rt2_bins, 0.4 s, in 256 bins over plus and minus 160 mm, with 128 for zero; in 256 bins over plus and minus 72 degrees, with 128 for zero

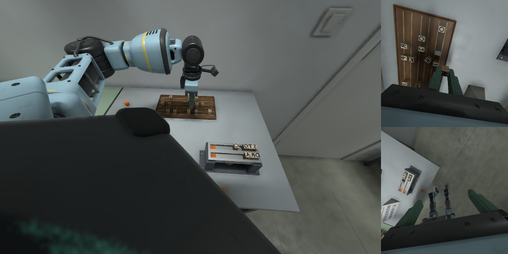R 402 -158 394, 0 0 -100, 0 -100 0, 110. L 466 393 106, 0 1 -100, -70 -72 -1, 17. Base. Head 50 51. Camera 172 58 479, 41 48 -78, 76 -65 0

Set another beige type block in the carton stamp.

0 128 128 128 128 128 128 0 114 39 143 128 128 128 255 128 128 128 128 128
